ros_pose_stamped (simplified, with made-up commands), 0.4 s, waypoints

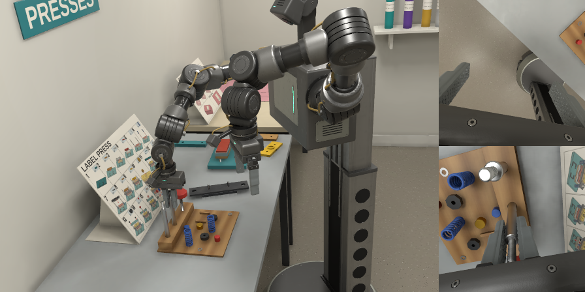R 583 48 906, 1 1 -100, 88 -48 0, 15. L 414 435 1168, 0 0 -100, 0 -100 0, 110. Base. Camera 695 1442 1759, -19 -88 -43, -96 25 -9
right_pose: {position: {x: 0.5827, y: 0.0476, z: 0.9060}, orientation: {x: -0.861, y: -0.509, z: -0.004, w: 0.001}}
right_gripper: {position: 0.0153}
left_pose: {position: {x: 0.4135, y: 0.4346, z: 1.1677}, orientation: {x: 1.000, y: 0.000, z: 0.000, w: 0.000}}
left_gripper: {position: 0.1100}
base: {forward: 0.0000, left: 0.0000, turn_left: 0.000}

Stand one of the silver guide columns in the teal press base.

right_pose: {position: {x: 0.5850, y: 0.0412, z: 0.9536}, orientation: {x: -0.861, y: -0.509, z: -0.004, w: 0.001}}
right_gripper: {position: 0.0002}
